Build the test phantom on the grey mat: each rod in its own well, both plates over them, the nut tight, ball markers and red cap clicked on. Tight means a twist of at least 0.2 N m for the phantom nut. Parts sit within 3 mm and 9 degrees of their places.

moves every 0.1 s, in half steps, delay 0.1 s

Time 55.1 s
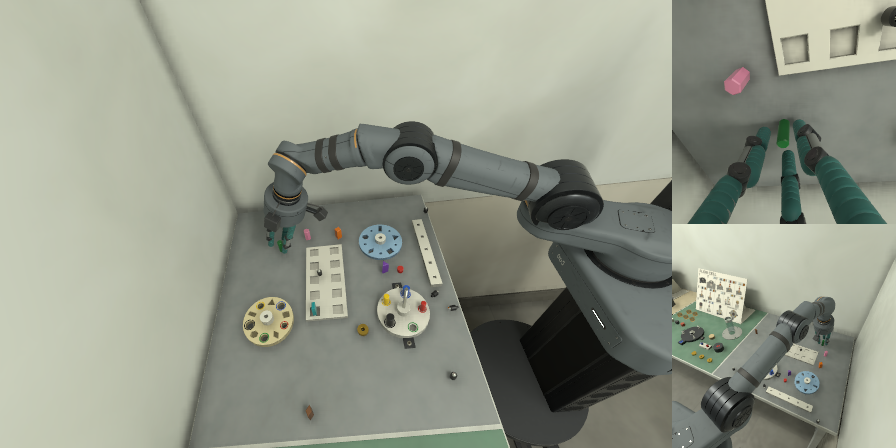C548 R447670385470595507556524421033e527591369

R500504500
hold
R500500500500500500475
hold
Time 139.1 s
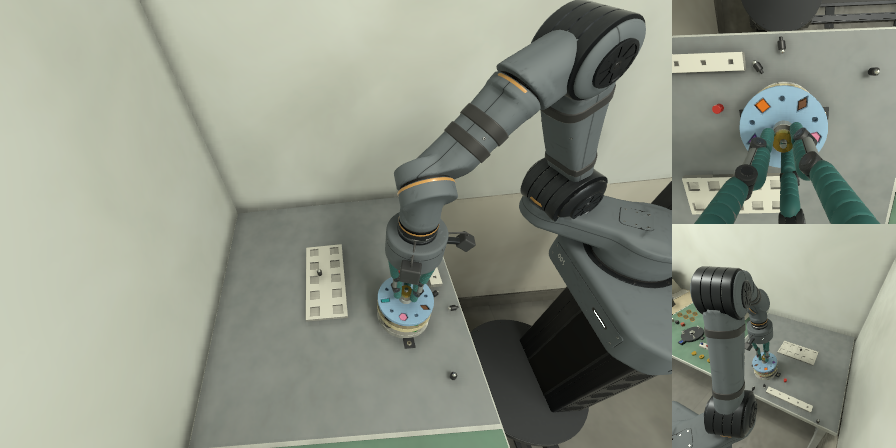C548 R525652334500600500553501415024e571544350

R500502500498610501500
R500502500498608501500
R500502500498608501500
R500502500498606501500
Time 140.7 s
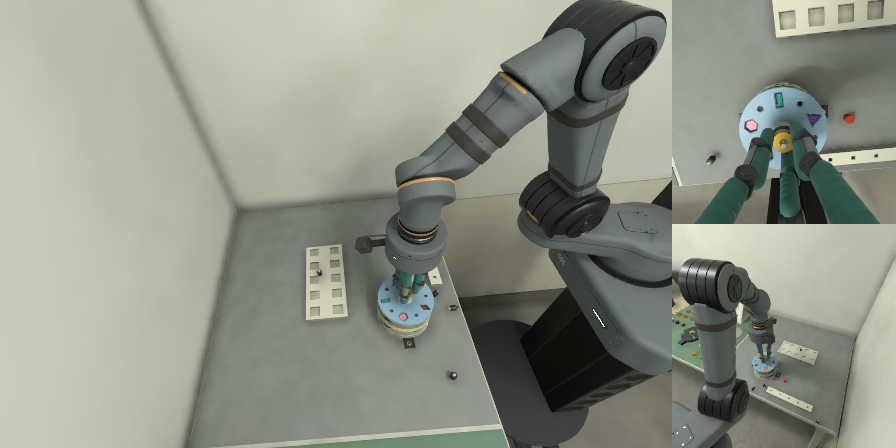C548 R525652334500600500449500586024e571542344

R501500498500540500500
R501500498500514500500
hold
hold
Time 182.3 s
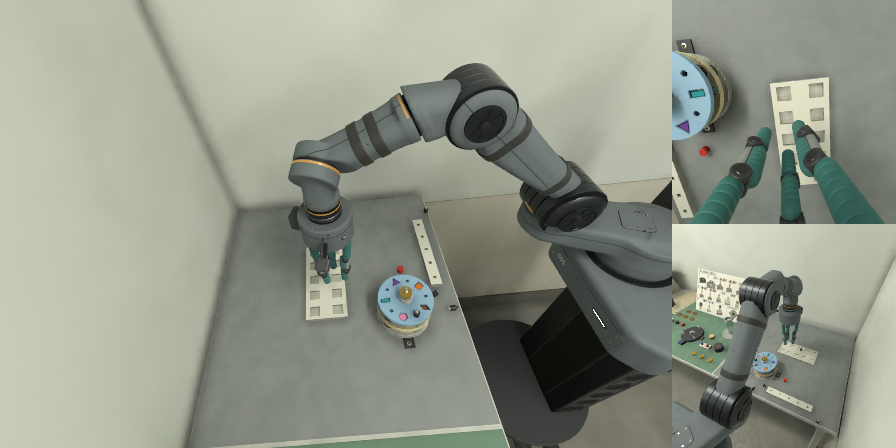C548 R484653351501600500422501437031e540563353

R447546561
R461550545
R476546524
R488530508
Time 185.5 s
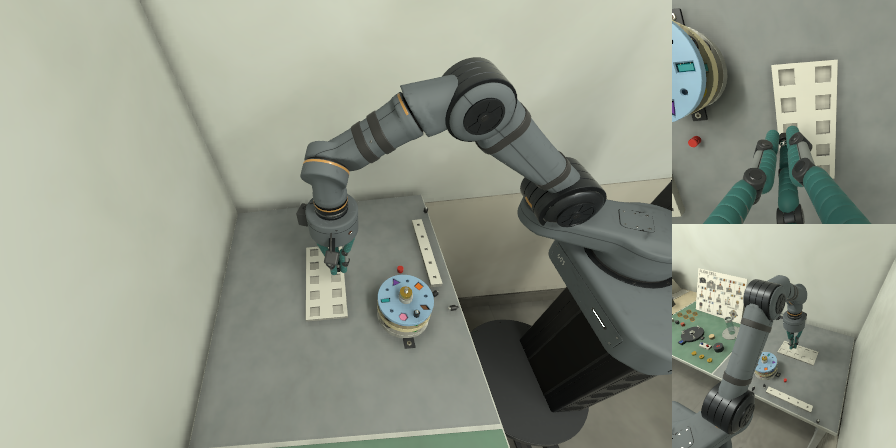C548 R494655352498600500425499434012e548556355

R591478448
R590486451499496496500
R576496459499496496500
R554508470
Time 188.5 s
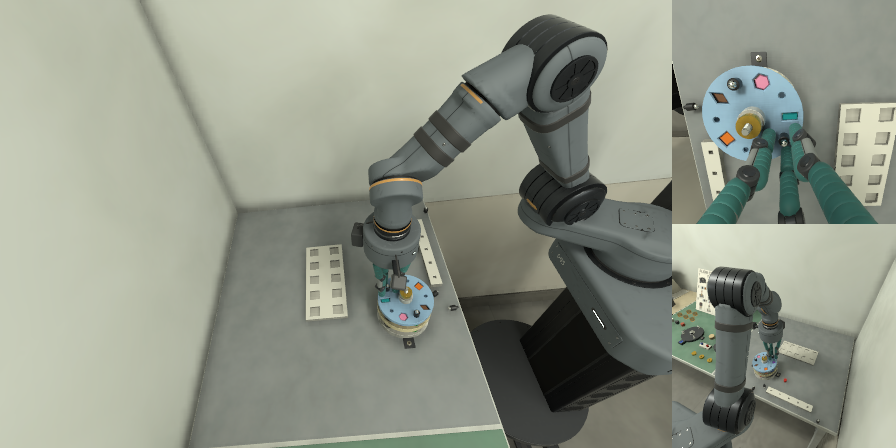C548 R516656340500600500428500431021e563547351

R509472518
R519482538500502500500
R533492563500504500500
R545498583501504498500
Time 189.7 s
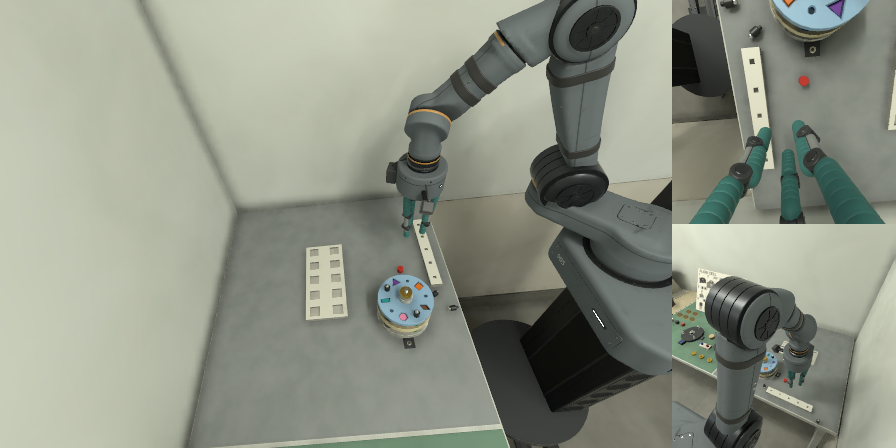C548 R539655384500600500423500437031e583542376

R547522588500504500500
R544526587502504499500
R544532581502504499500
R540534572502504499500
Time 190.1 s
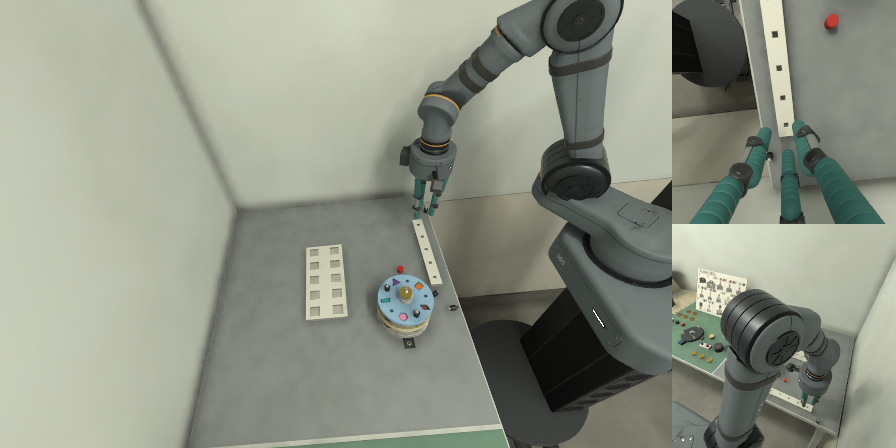C548 R549660403500600500421499439031e586544387

R527534550502504499500
R514530527
R505518509
hold
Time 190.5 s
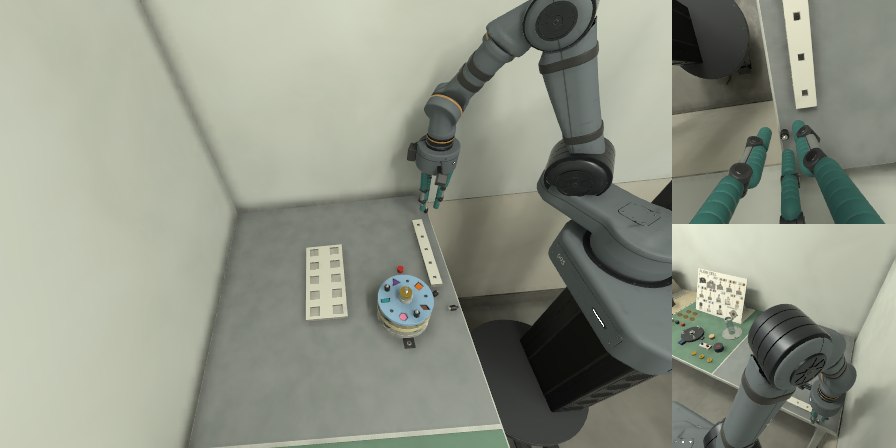C548 R554667412500600500420500440031e584547393

hold
hold
R497516505
R497530511
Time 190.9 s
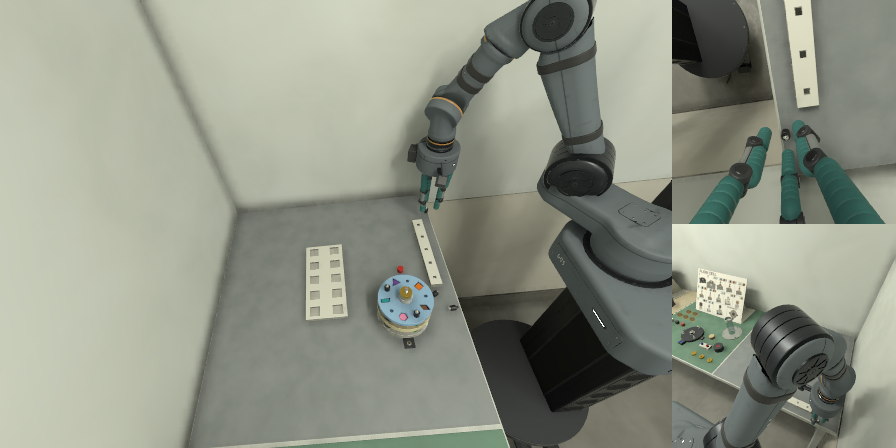C548 R554668412500600500420500440031e583547393

R498532509
R499524504
R502512499
hold
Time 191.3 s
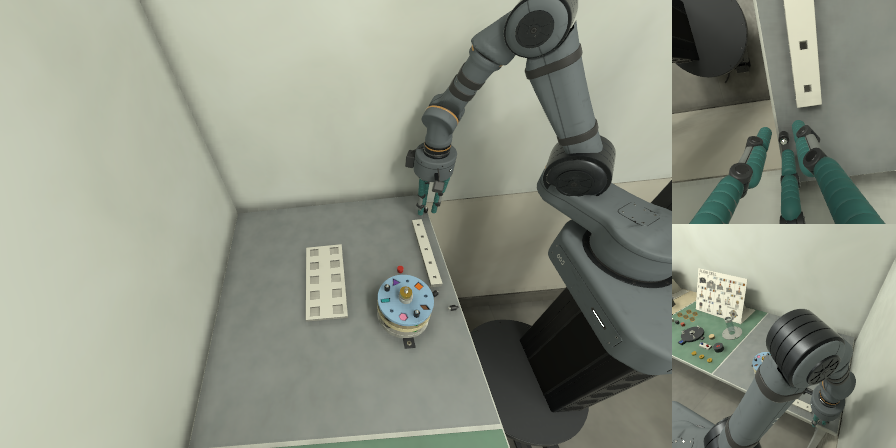C548 R553674414500600500420500440031e580550396

R500500500
R498500501500500500476
hold
hold
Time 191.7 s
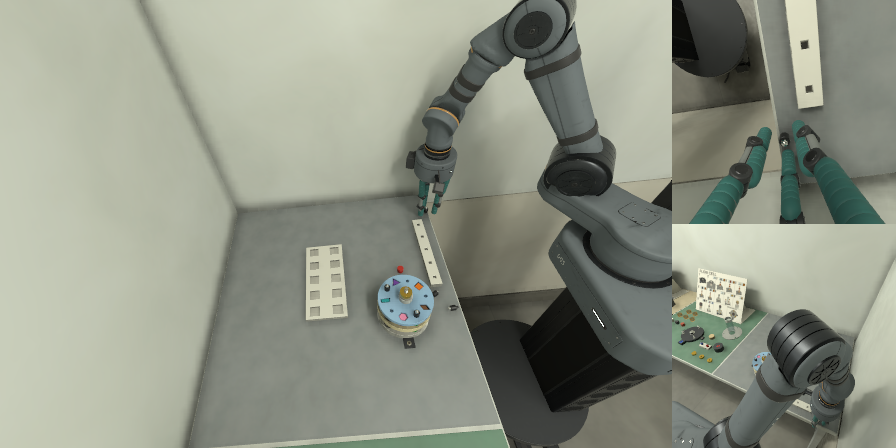C548 R553674414500600500420500440027e580550396

hold
hold
hold
hold
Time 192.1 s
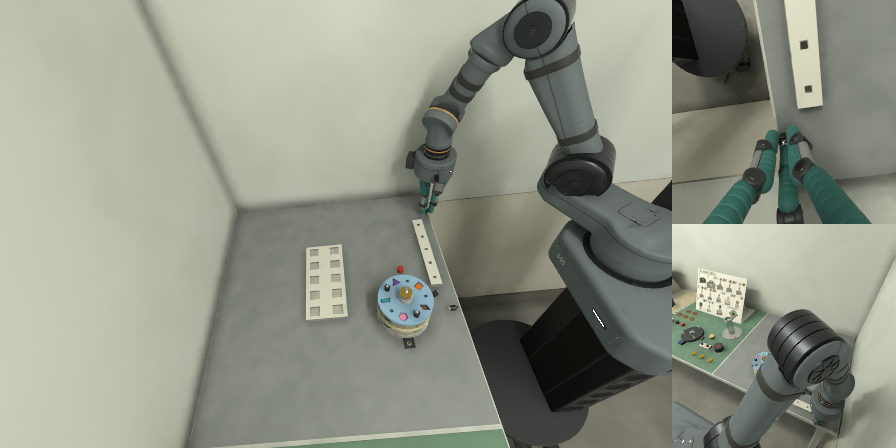C548 R553674414500600500420500440012e580550396

hold
R499496498
R498480492
R494460481e524482476
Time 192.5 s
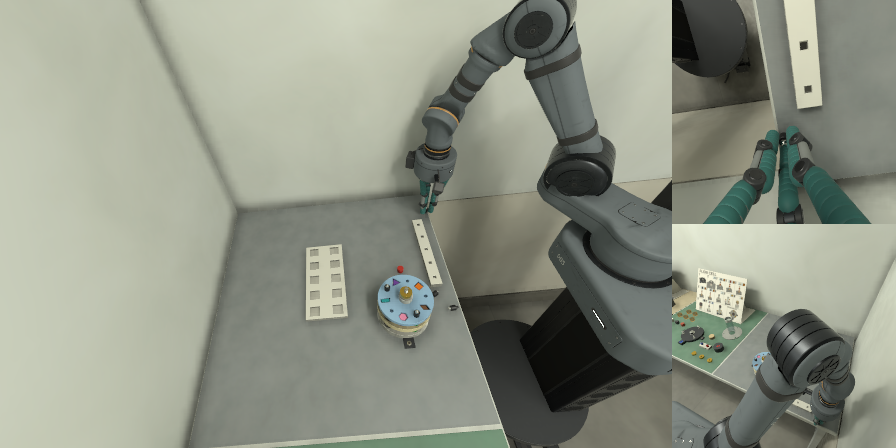C548 R553672413500600500420500440012e581549395

R482448453e525476457
R472446425
R465454408
R463462400
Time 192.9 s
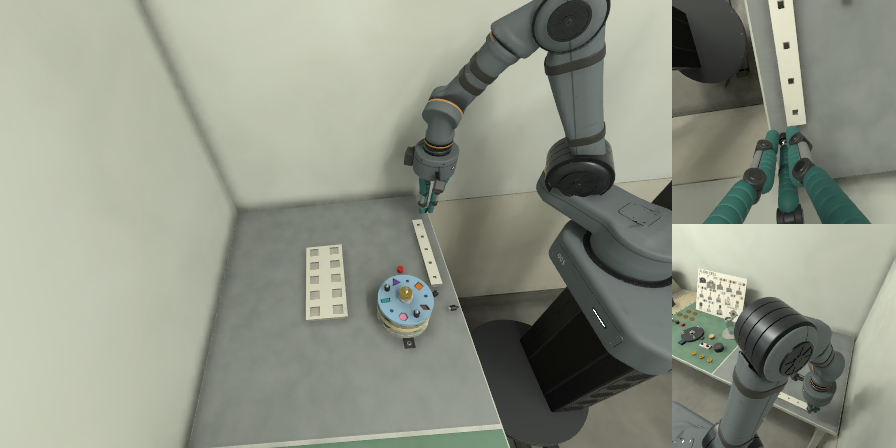C548 R548661399500600501420500440012e585544384

R462470399
R463474400
R462476399
R460478397
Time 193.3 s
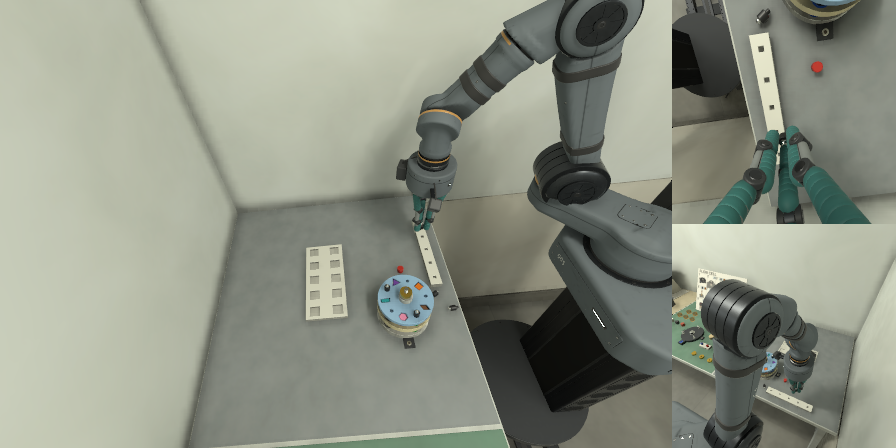C548 R540655377500600501420501440012e583541371

R460482397
R460486397
R463490400498500501500
R465496408
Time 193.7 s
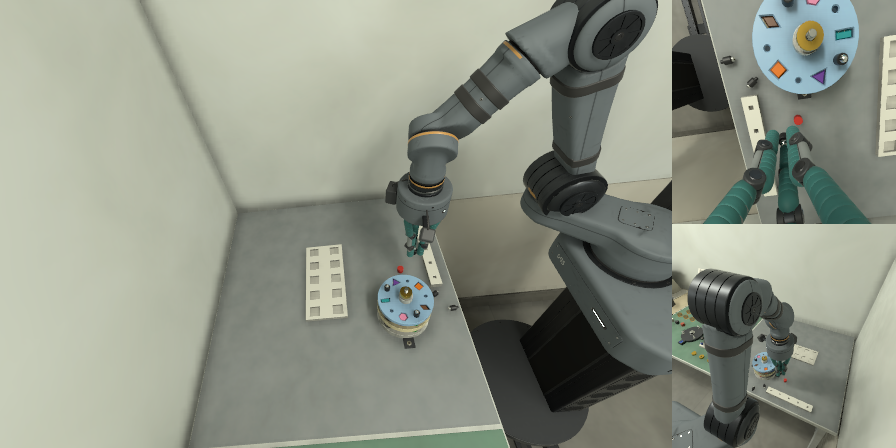C548 R532652355500600501420501440012e578541360

R473504429
R482510453
R491508478
hold
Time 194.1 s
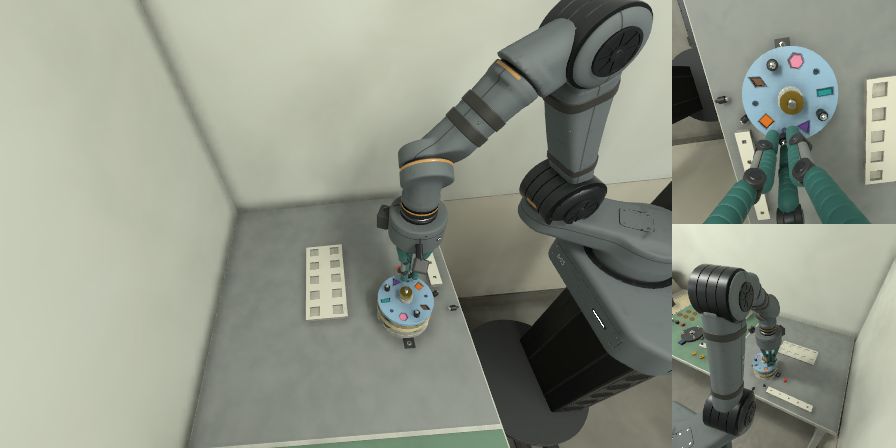C548 R528653344500600501420501440012e573542354

hold
hold
R500506500
R501512502
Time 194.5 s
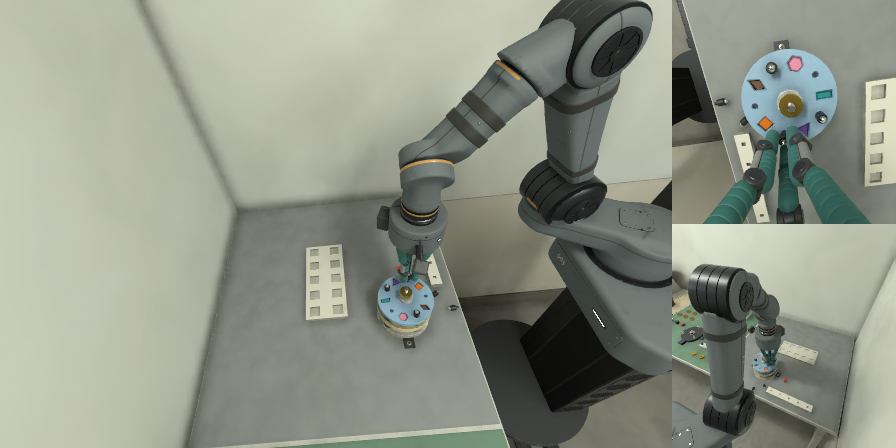C548 R528653344500600500420500440012e573542354

R501514502
R500512500
R502514499
R502518499
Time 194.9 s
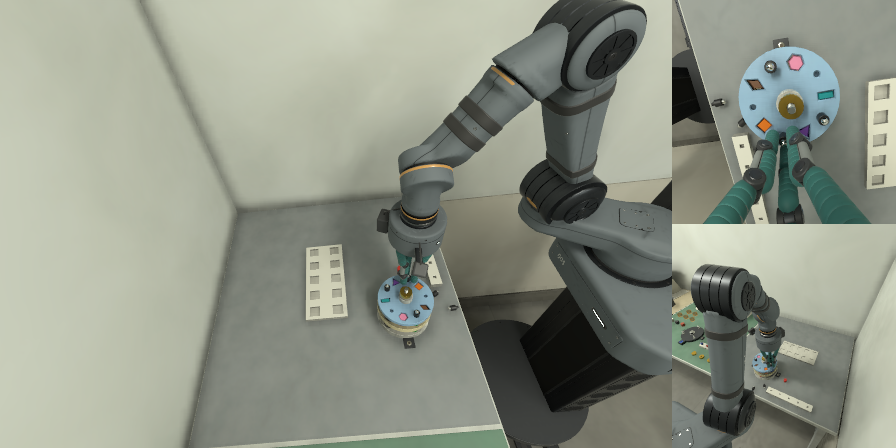C548 R528655344500600500420500440012e572543354

R502518499
hold
hold
R502504499
R502498499
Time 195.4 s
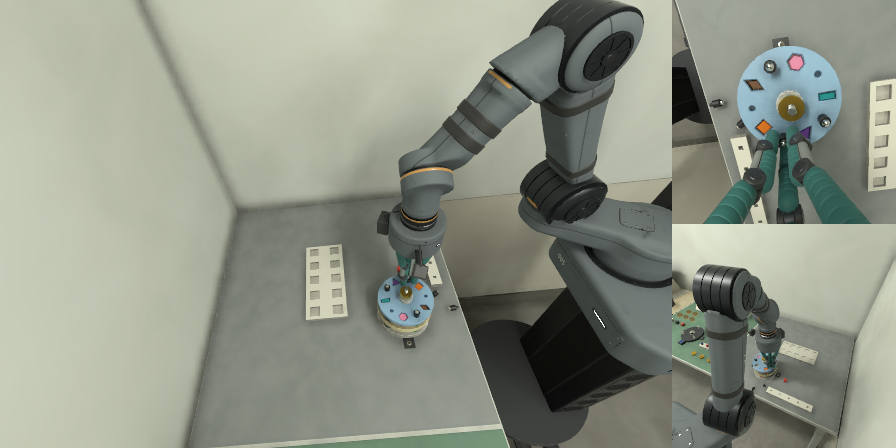C548 R528657344499600500420500440012e571543354

hold
hold
R502498499500500500510
R502498499500500500509
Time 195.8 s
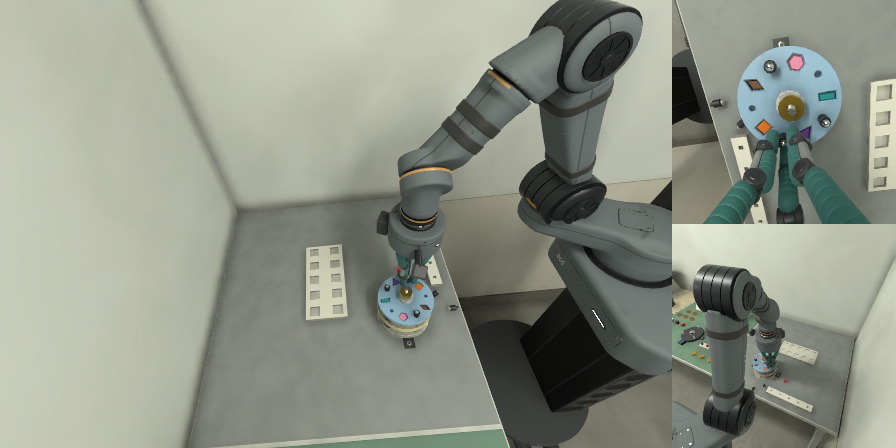C548 R528656344500600500420500440012e571543353

hold
hold
R498498501
R498484501
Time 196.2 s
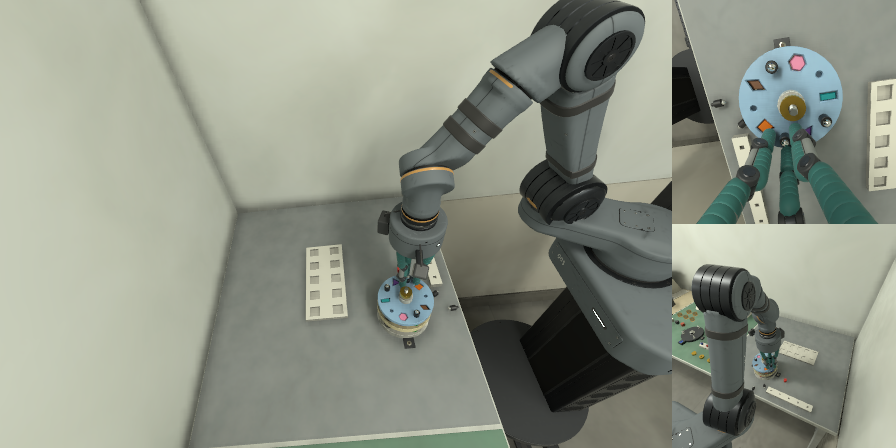C548 R528656344500600500420500440021e571543354

R500470500500498500507
R507472502500488500500
R514484504500476500500
R523494506499468498500
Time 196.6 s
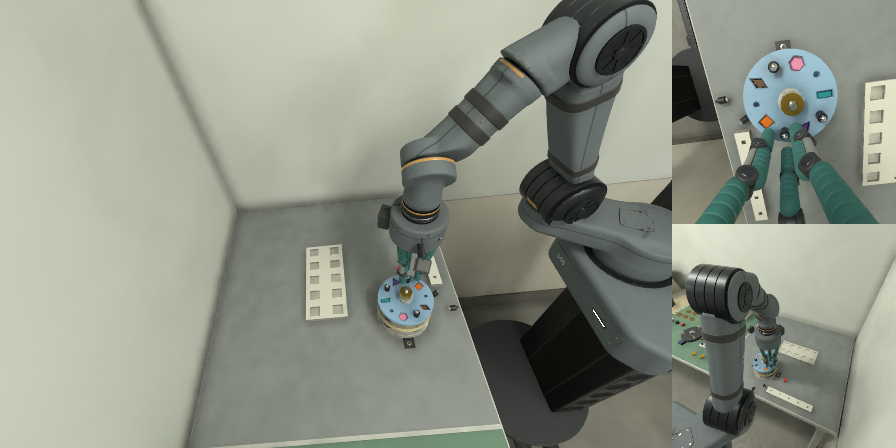C548 R529651345500600500424500436028e576541355

R528498504499464498500
R532504501500462500500
R531506499500462500500
R530508497500462500500
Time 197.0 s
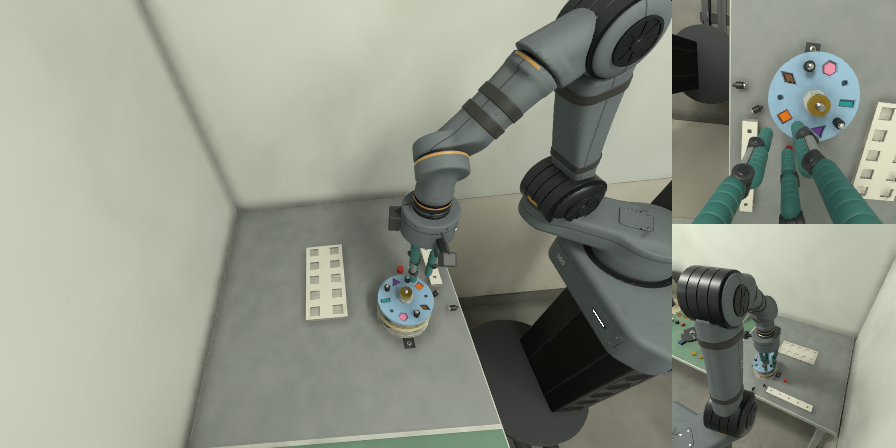C548 R535651345500600500444500417028e581540356

R527510494500462500500
R529512492499462498500
R529514492499462498500
R526516490500462500500
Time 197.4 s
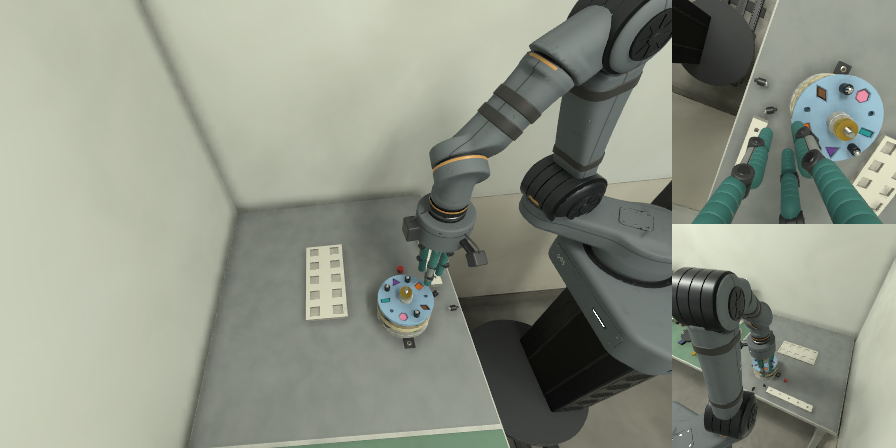C548 R541653344500600500469500405028e583540357

R524516489500462500500
R523516487499462498500e500504506
R523516485499460498500e498506509
R521518486500462500500e499508504
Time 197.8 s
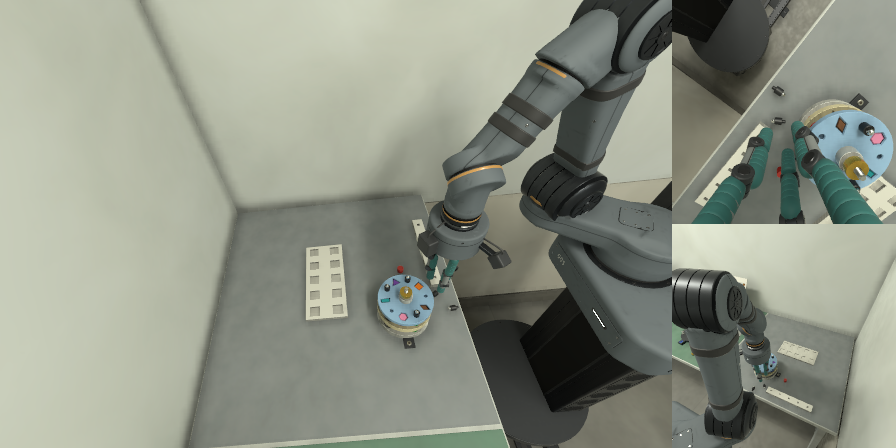C548 R547657342500600500498500400028e584540357

R518520484500462500500e498508501
R516520483499462498500e498510499
R516520485498462499500
R514522483498462499500
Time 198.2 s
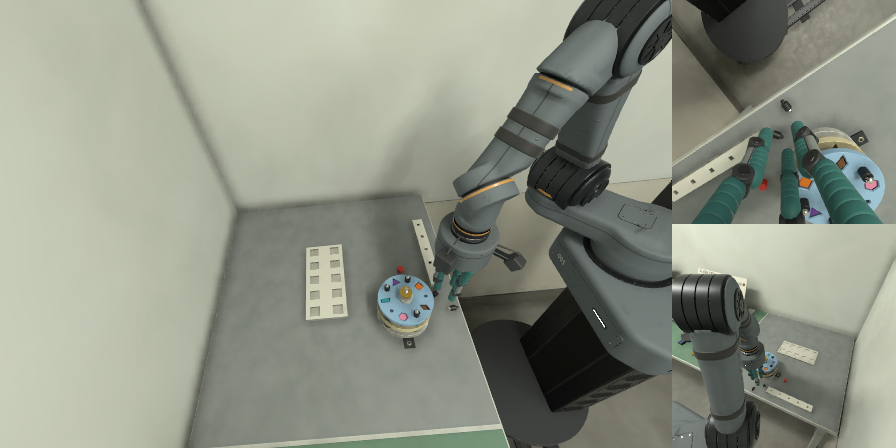C548 R550661338500600501527501404028e583542357

R512524484500462500500
R509526487500464500500e490512488
R507524490498466501500e491516492
R505520494498474501500e492514494
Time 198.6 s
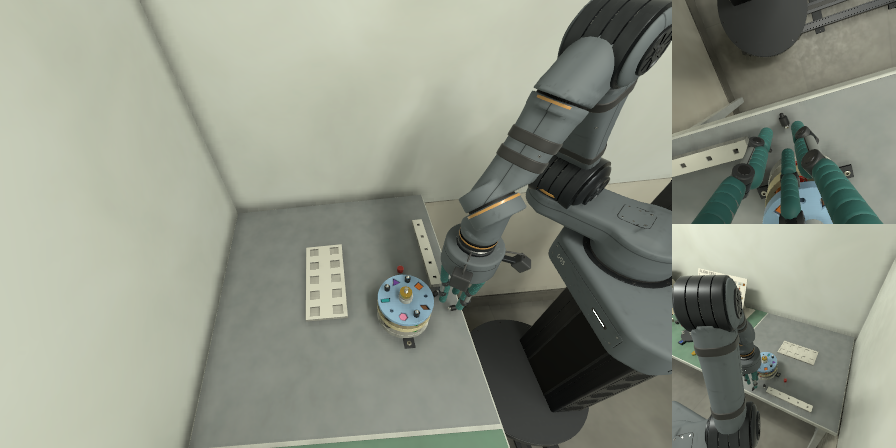C548 R553667335500600501552501415028e581545354

R501514498500482500500e492510494
R499508498499490498500e490504495
Re496498499
hold
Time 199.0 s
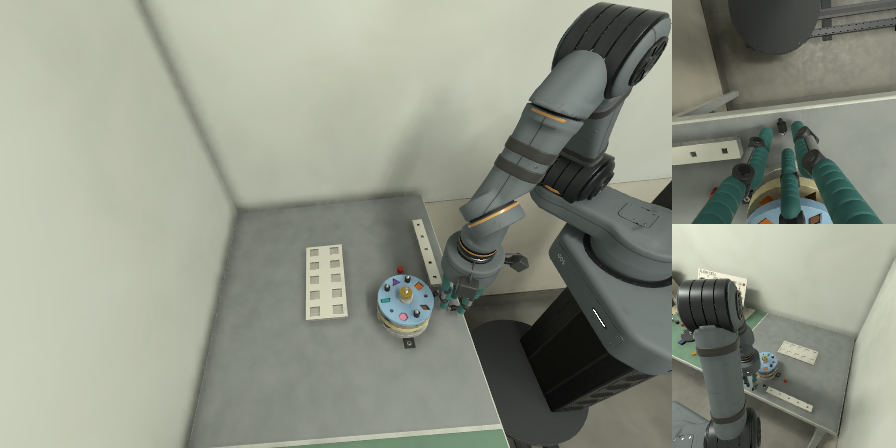C548 R553669335500600500562500422028e579546352

hold
hold
hold
R496506501
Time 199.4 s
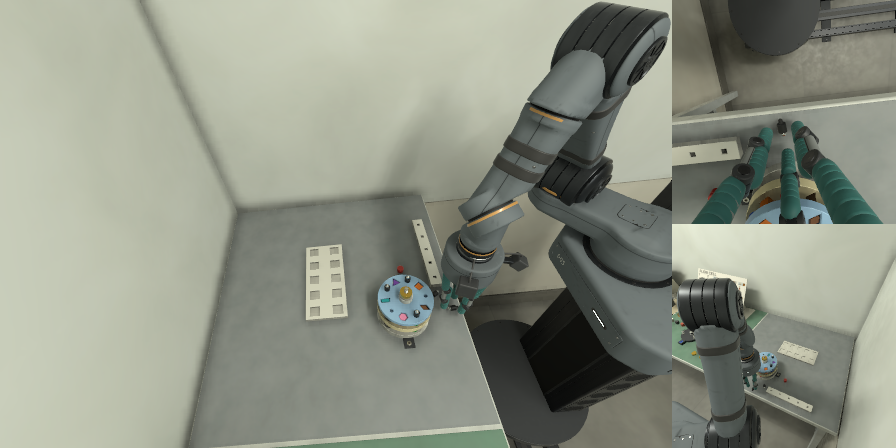C548 R553669335500600500562500422028e579546353

R494512502500502500500
R496512501
R498512501
R500514500
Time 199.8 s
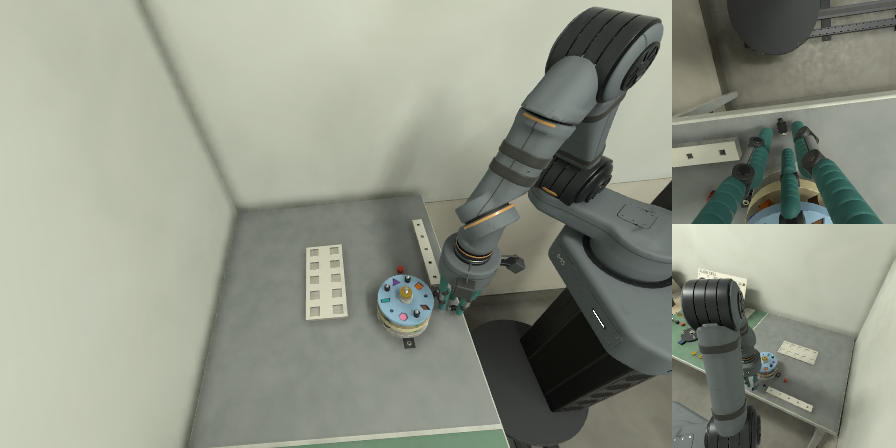C548 R552671335501600500561500421028e577547352

R500516500
R501516502
R500516500
R500510500
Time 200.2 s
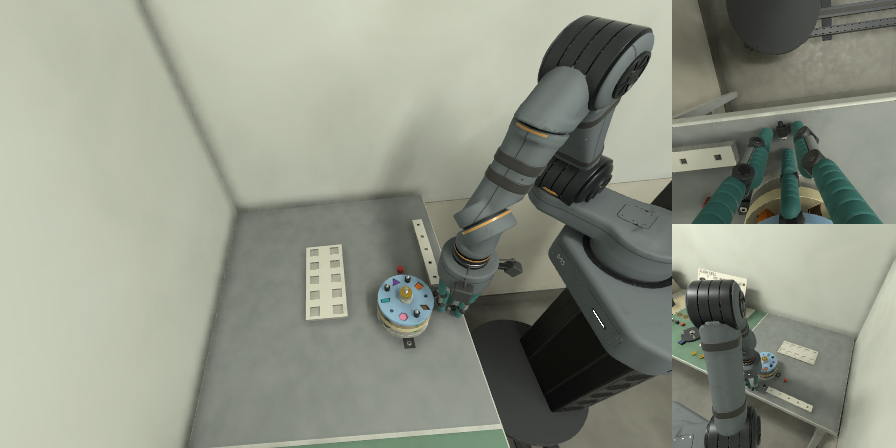C548 R552675335500600500561500421028e575549350

R500504500
hold
R502500499500500500482
hold
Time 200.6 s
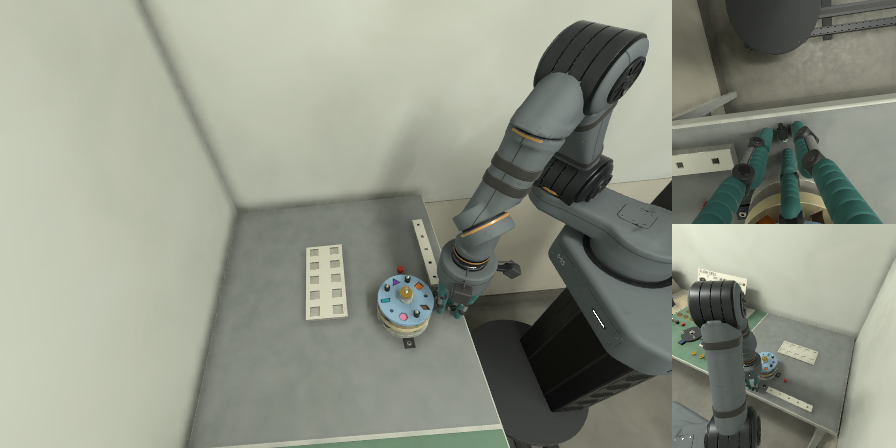C548 R552676335500600500561500421028e574549350

R500500500
hold
hold
hold
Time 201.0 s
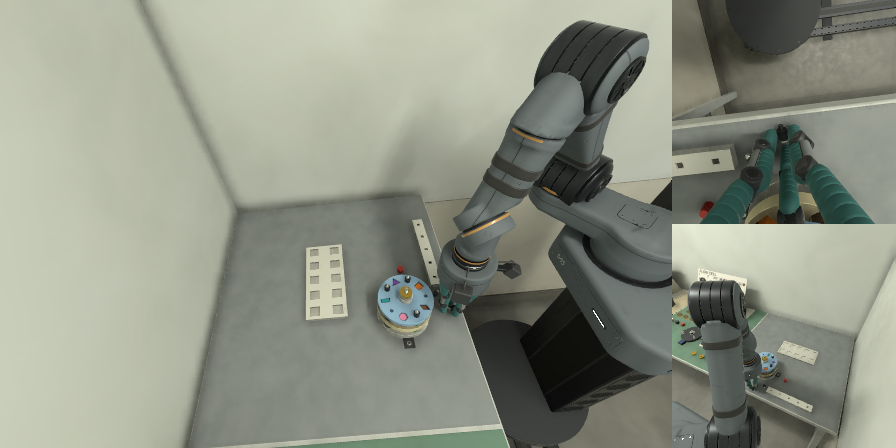C548 R552676335500600500561500421016e574549350

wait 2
R501496496500502500500
R502488491500506500500
R500484479500514500500
R500488463500526500500
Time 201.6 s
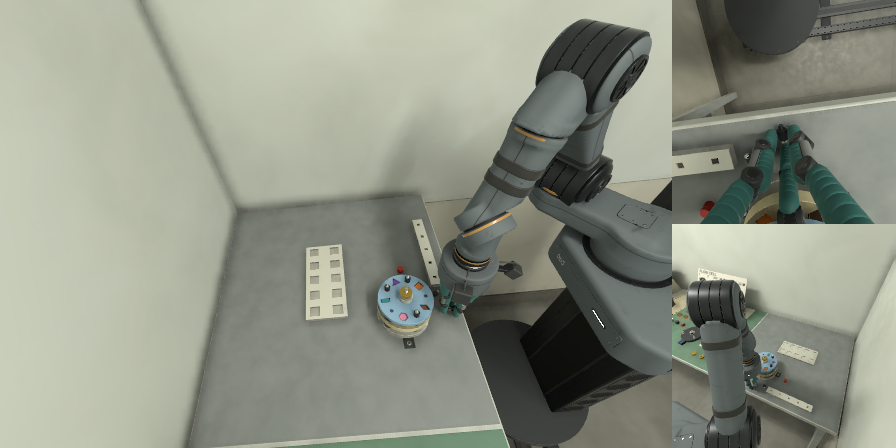C548 R553674334500600500559500419016e576548349

R494492450500532500500
R488494443500534500500
R482496445500536500500
R475498449498536501500
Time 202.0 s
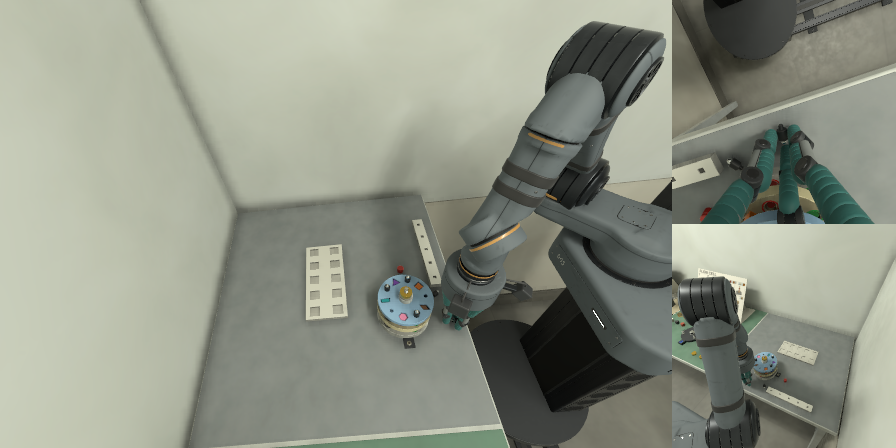C548 R551672323500600500538500407016e574549342

R468498453498536501500
R464498454498536501500
R461498459501536502500
R456500463501536502500
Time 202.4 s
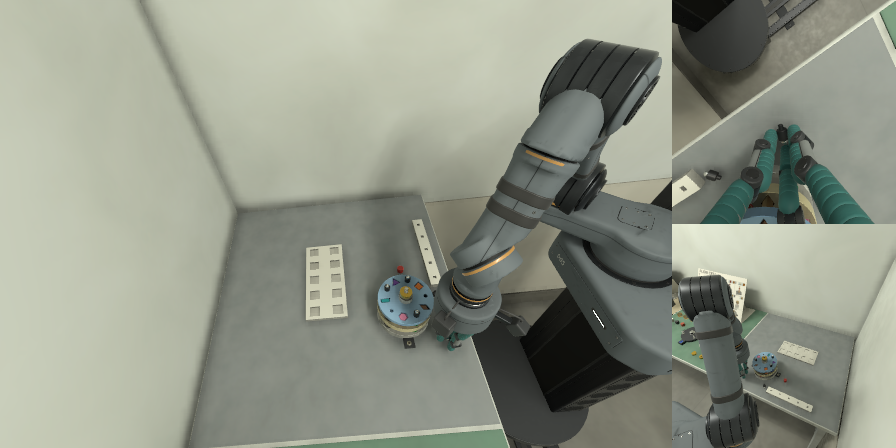C548 R544672313501600500511500401016e569551336

R453500468501536502500
R450500471498536501500
R447500474498536501500
R447500476499536502500
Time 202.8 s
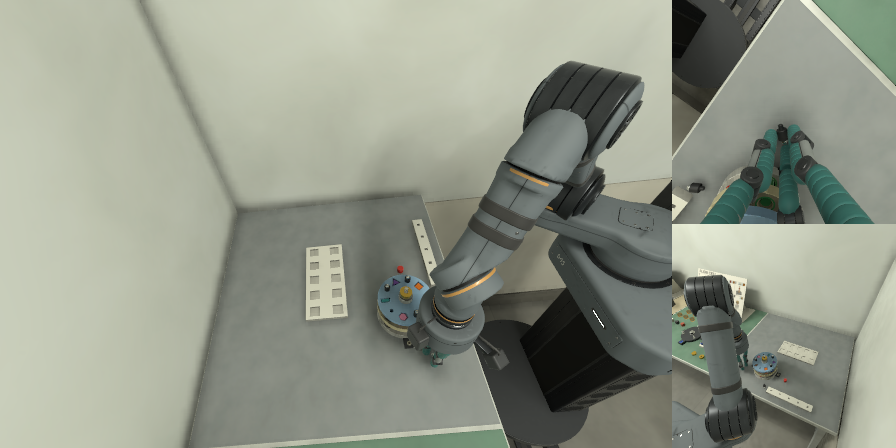C548 R534672306501600500484500401016e563555332

R448500478501536502500
R446500480501536502500
R444502481501536502500e471526488
R445502483501536502500
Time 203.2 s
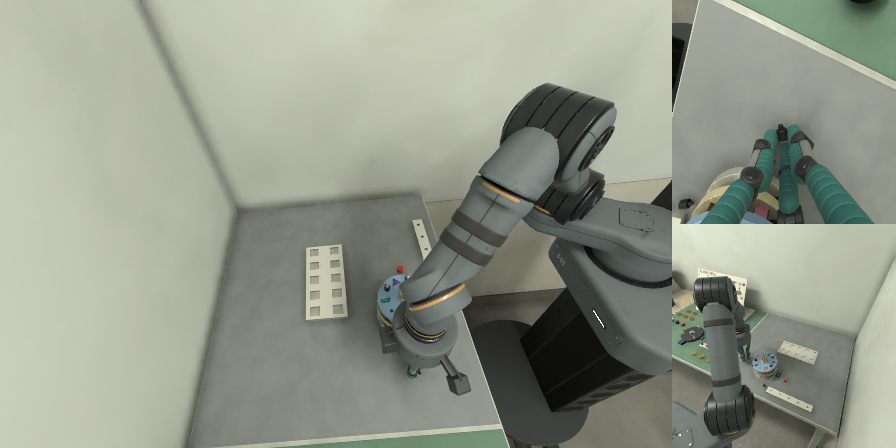C548 R523672301501600500458500409016e556560328

R446500485499536502500
R444502485499536502500
R444504485500536500500
R444504485500536500500
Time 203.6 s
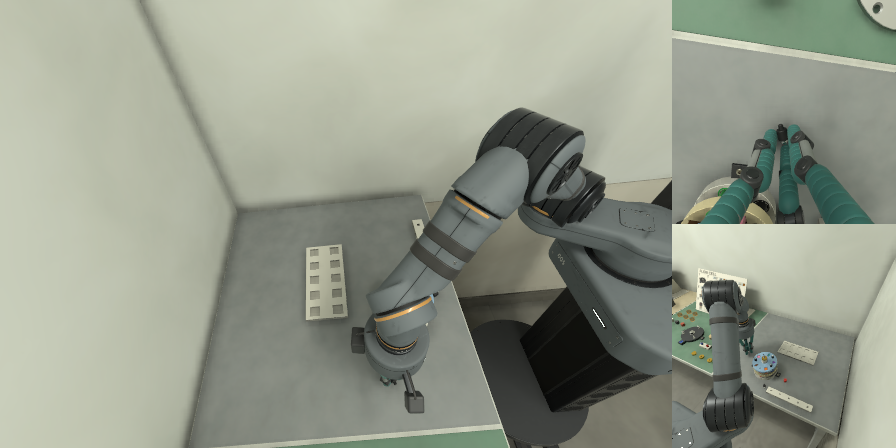C548 R511672298500600500435500424016e549565325

R446504485499534502500
R450506485499532502500
R459508487501528502500
R472512489501522502500
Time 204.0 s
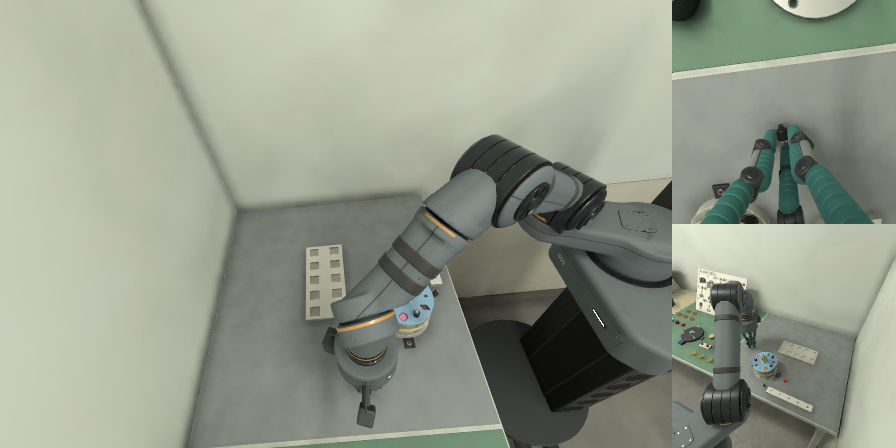C548 R500673294501600500418500443016e542571321

R485512492501512502500
R495508497
R500506500
hold
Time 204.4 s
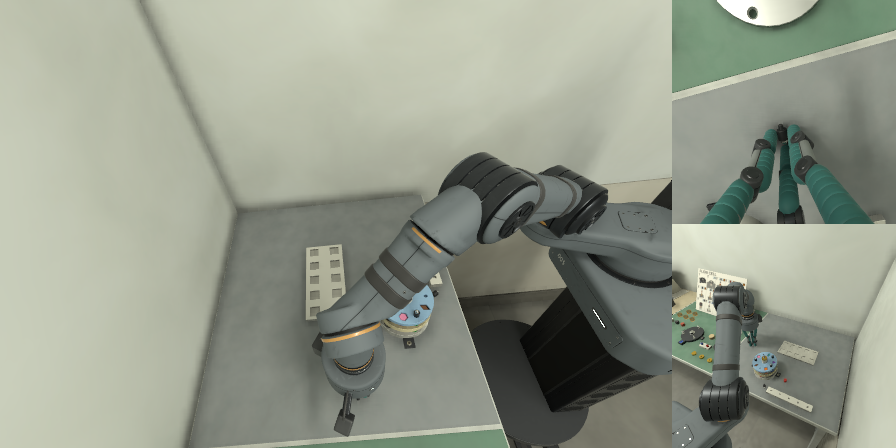C548 R497675293500600500414500450016e541573320

hold
R500500500500500500510
hold
hold
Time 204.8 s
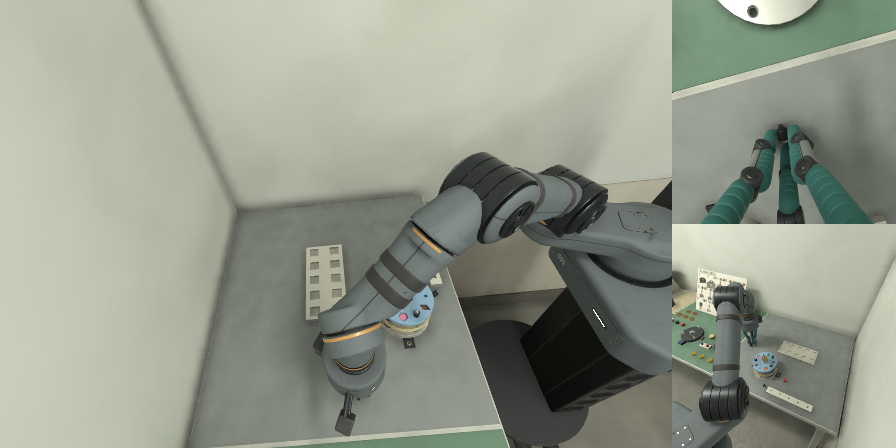C548 R497676293500600500414500449019e541573320

hold
hold
R499488498
R499476498496498499500
